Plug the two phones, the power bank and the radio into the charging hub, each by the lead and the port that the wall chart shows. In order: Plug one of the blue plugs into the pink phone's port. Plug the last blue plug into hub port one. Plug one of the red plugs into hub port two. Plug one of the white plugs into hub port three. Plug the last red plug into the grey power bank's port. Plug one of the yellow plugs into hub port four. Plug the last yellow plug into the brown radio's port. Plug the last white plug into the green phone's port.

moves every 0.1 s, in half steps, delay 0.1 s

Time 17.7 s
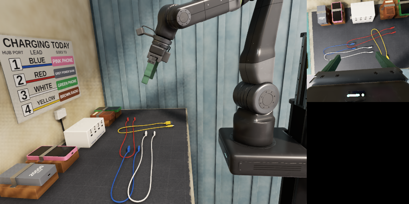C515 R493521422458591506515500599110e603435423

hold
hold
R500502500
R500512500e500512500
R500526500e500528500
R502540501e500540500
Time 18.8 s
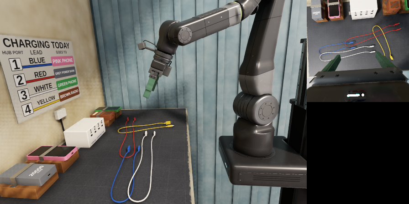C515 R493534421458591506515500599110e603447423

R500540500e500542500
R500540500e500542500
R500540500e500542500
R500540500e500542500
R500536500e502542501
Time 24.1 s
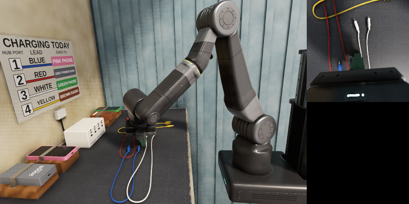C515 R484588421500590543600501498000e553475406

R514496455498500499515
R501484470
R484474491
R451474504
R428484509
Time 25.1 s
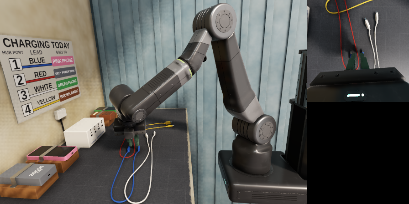C515 R475583415501591542600500498015e549478403

hold
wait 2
R503510502
R505520503499500497500
R512516502499500486500
R522504501500500472500
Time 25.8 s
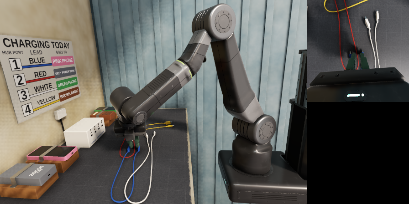C515 R475585415501591542600499498015e548478403

R527508501499500465500
R522512501500500468500
R522508501500500479500
R529502498
R525500496499500513500
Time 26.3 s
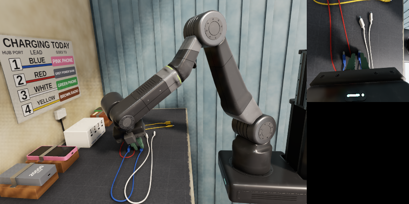C515 R480587415523588542597475499015e541482401

R514504496500500528500
R508506498501500535500
R506508497499500534500
R505504499497500521500
hold
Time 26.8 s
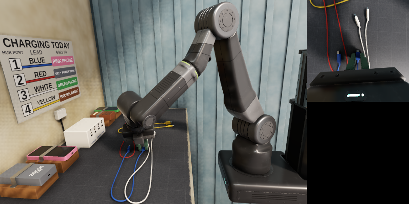C515 R484588414503590543600497499015e551477402

R501502498500500500485
hold
hold
hold
R502502501
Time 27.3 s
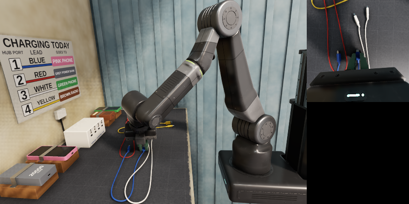C515 R484588414500591542600500499011e553476403

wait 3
R502488501500496500500
R502472501500490500500
R498454499500478500500
R492444498501468498500
R483444493501464498500
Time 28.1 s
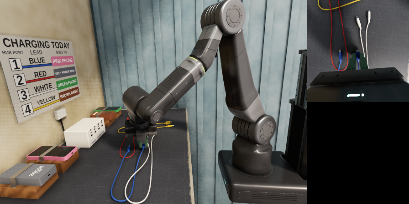C515 R484583413497591542600500507011e557474404

R476450486500462500500
R465464480500462500500
R457474475502464501500
R451486472502464501500
R451494472500462500500
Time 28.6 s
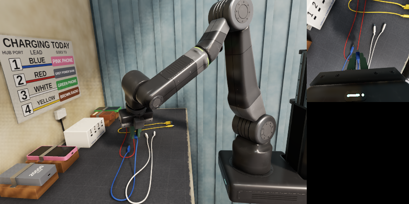C515 R476572409483590539592499540011e562472406

R451498472500462500500
R450500471500462500500
R451500469500462500500
R450498471500464500500
R451498472502464501500
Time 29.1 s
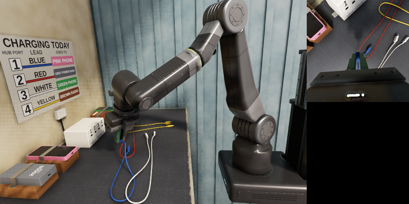C515 R462571401471590532572498569011e557474403

R450500474502462501500
R448502477500462500500
R446506481500462500500
R446510485499462502500
R446512490499464502500
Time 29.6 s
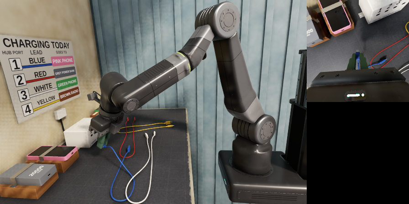C515 R447572394462590521544497590011e549478401

R446516494500464500500
R447520500502468501500
R457520503501480503500
R469514505499492502500
R484506504
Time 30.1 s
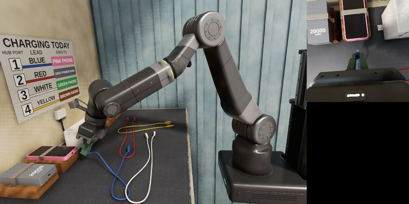C515 R433577393457590510517497599011e540483401

hold
hold
hold
hold
R491496504500498500500
R482494508
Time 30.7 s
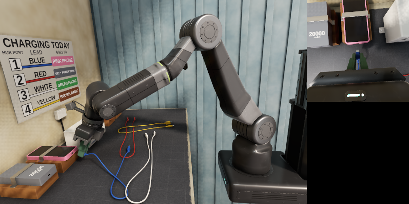C515 R431578394457590509516497599011e538484401

R482496508
R485496505
R489498503
R489498503
R482498503
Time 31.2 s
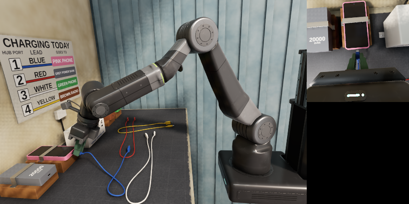C515 R426578395457590509515497599011e535486401

R476496505
R479498504
hold
R493498500
R497498501
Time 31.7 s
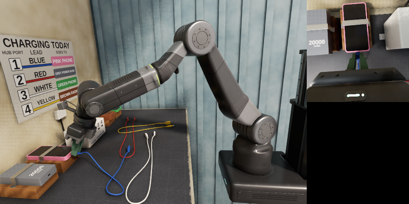C515 R424578395459591509515497599011e532488401

R500498500
hold
hold
R502498501
R504498500
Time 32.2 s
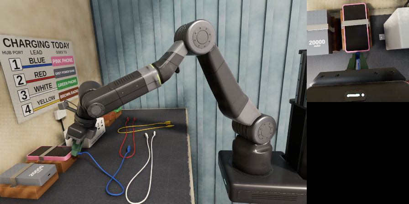C515 R424578395458590509515497599011e533488401

hold
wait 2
R504498500500500500515
R504498500500500500509
hold
hold
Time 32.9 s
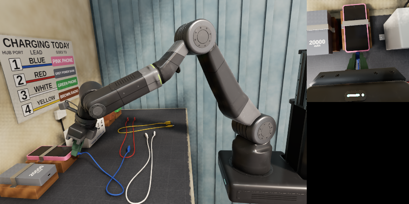C515 R424578395457590509515497599011e533487401

R502496501
hold
hold
hold
R511486501
R519474504500502500500
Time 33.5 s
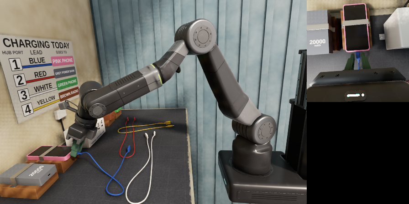C515 R425577395457590509515497599020e533487401

R530468508500514500500
R536472514500526500480
R538478517498532499500
R538486522498536499500
R537492524500538500500
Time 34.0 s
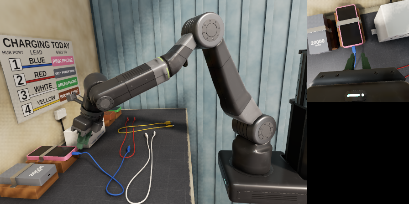C515 R432571397459590515530498595020e540483402

R536494521500538500500
R535496523500536500500
R536496525500536500500
R536498525498538499500
R535498523498538499500
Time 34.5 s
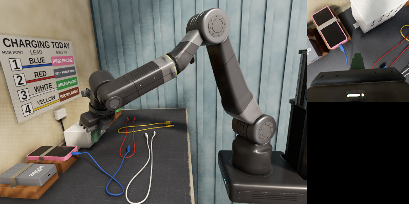C515 R441570403467590528561498579000e544480402

R536500525500538500500
R536500525500538500500
R536500525499536502500
R537502524499536502500
R537504524500538500500
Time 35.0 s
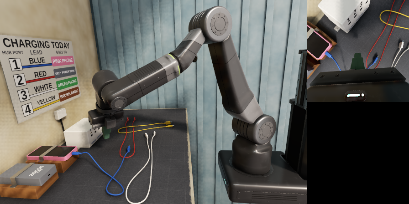C515 R450570409478590537584499554000e546479403

R535508523500538500500
R534514522498536499500
R532516521498536499500
R530522520500538500500
R527524518500536500500
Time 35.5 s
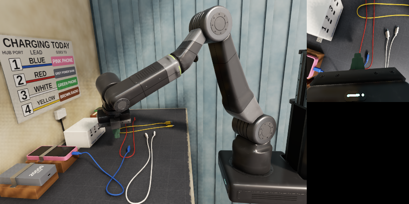C515 R459573415491591541598499522000e546479404

R522526515499528502500
R517522510500520500500
R511512504500512500500
hold
hold
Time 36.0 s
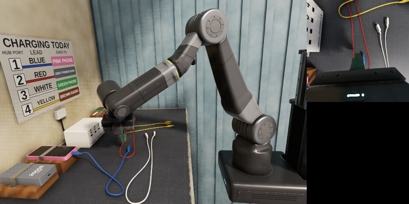C515 R464579418501591542600500499000e543481404

R503520499500498500500
R503540495
R500542491
R497530489
R486516485
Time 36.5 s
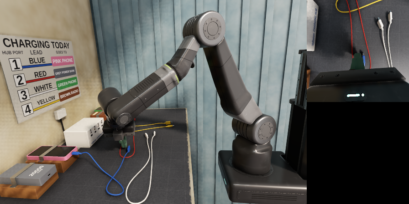C515 R464586417501591542600500499000e540482402

R479502481500500500518
R495480488
R523464497
R559468506
R579486511
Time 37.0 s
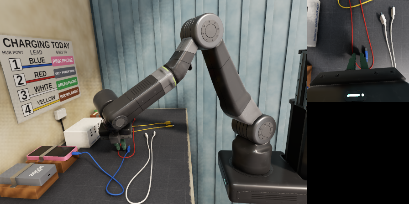C515 R463584413501590543600499499018e540483401

R558496508
R523500504
R502502501500500500500
hold
hold
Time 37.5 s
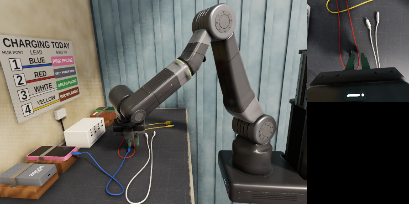C515 R474583414500590543600500499018e548478403

R502506501
R500512500501498503500
R488510500500498516500
R477504500498498529500
R475512500499500534500
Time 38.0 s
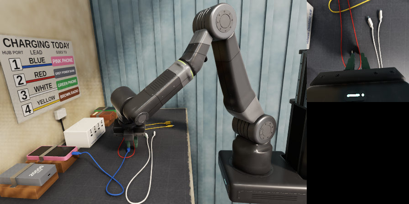C515 R472584414493590543600508500018e549478403

R479516500500500532500
R477512500500500521500
R470504499499500506500
R476502498498500487500
R489504496500498472500
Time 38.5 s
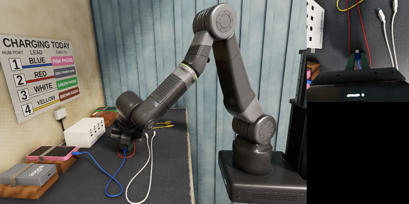C515 R465587414478588543597524500018e549478403

R496506495501500466500
R498508496500500468500
R498504499500500479500
hold
R502504501499500497482
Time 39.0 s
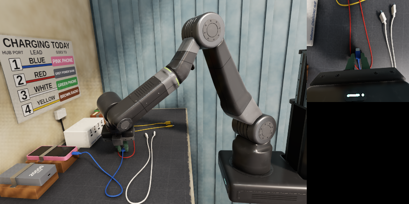C515 R463588413499590543600500500018e539483400

hold
hold
hold
hold
R502504501499500502500
hold
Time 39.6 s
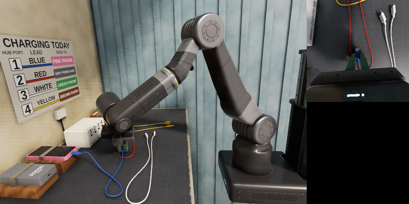C515 R463588413500590543600500500015e539484400

hold
R502492501500494500500
R502478501500488500500
R502468501502478501500
R501466503503468502500
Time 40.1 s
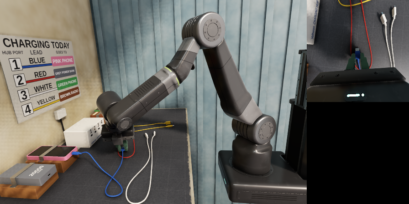C515 R463586413498590543600500505015e540483401

R499466506503464502500
R495466509503464502500
R491470511503464502500
R489474515503464502500
R486478520503464502500
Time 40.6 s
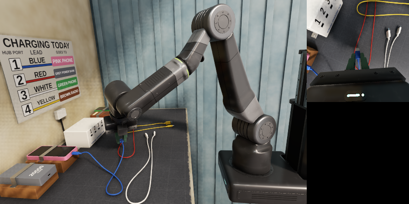C515 R462578415483589543593500536015e549478403

R483482522505462503500
R480490523505462503500
R480494523502464504500
R480498523502464504500
R478498522502462504500
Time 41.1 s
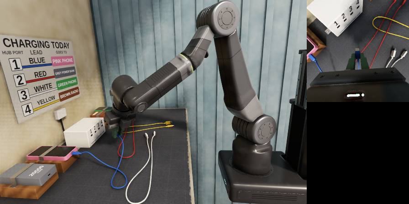C515 R457574420468587537576500565015e553475408

R476500521502464504500
R476502521502464504500
R476502518502464504500
R475504516502464504500
R474506513501464505500
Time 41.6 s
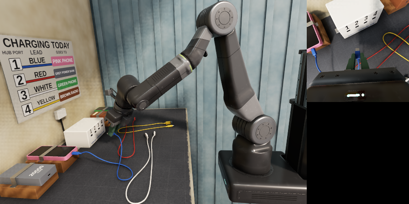C515 R450575426454585526550500587015e553474412

R472506512501462505500
R470508513501464503500
R467510509501466503500
R467510506501478503500
R471508506
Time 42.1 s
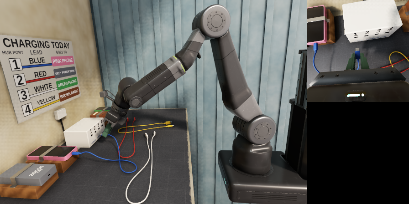C515 R442577429445583510518500598015e549476416

R484504504
hold
hold
hold
R489496503501500503500
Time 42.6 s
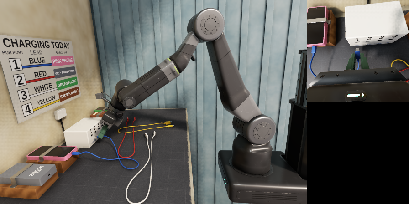C515 R438578430444583508515500599015e546478416

R478494506
R478496506
R486496504
R489498503
R489498503
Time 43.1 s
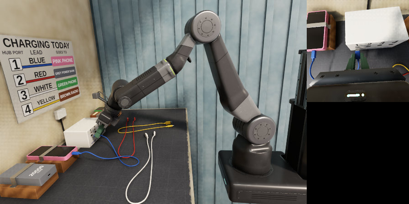C515 R433578431444582509515500599015e543479417

R480498502
R472498505
R473498503
R485498503
R490500501
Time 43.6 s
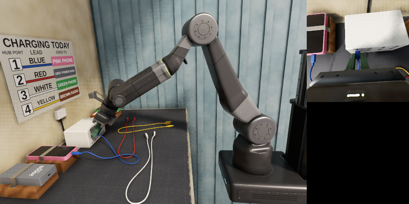C515 R430578431445583509515500599015e540481417

R496500500
R497500501
hold
hold
R500498500
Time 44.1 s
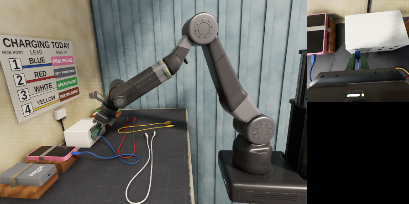C515 R430578431444582509515500599015e540480417

R503498499
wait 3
R504498500
R505498499
hold
hold
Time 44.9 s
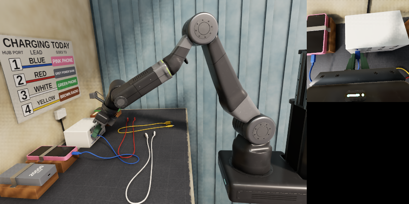C515 R430578431443582509515500599015e541480417

R505498499500500500514
R505498499500500500509
hold
hold
hold
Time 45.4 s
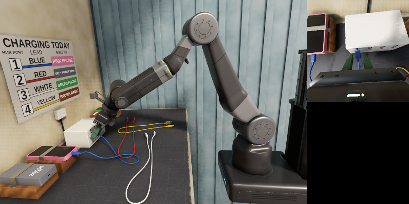C515 R431578431443582509515500599029e541480417

hold
hold
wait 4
R499498502
hold
R502500501
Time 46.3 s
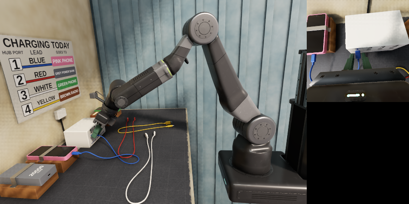C515 R431578431443582509515500599024e541480417

hold
R504496500
R511486501
R519476504500502500500
R529470521498512499500
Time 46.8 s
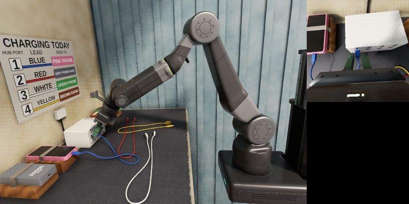C515 R432576431444582509515500599024e542479417

R536468541499522497494
R536476558499530497500
R531488564499534497500
R526496568499536497500
R525498569499536497500
